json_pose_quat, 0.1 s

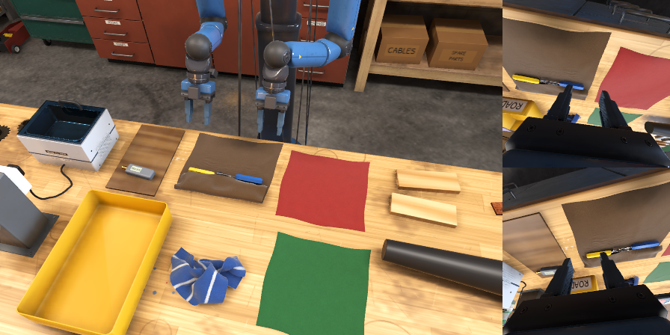R 389 -200 1010, 41 -4 -91, 9 100 0, 50. L 407 33 1010, 42 -4 -91, 9 100 0, 50. Camera 1181 131 1799, -61 -13 -78, -16 99 -4
{"right": {"position": [0.389, -0.200, 1.010], "rotation": [0.213, 0.045, 0.976, -0.012], "gripper": 0.050}, "left": {"position": [0.407, 0.033, 1.010], "rotation": [0.214, 0.045, 0.976, -0.010], "gripper": 0.050}}

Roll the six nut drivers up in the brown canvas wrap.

{"right": {"position": [0.360, -0.202, 1.015], "rotation": [0.253, 0.044, 0.966, -0.015]}, "left": {"position": [0.380, 0.041, 1.015], "rotation": [0.254, 0.045, 0.966, -0.013]}}
